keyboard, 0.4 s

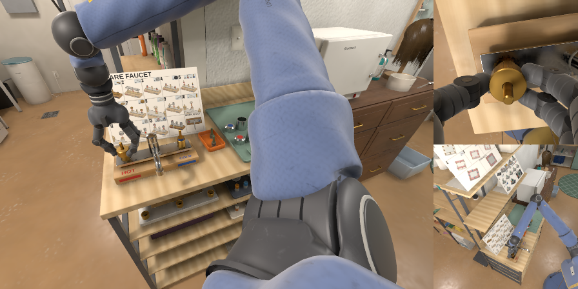R -326 417 513, 0 100 0, 98 0 19, 29, tips 0 -27 176, 15 26 178, -15 24 177. Base. Head -56 37. Camera 520, 0 61 79, 100 0 0

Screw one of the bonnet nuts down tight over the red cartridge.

> w1 e42 x15
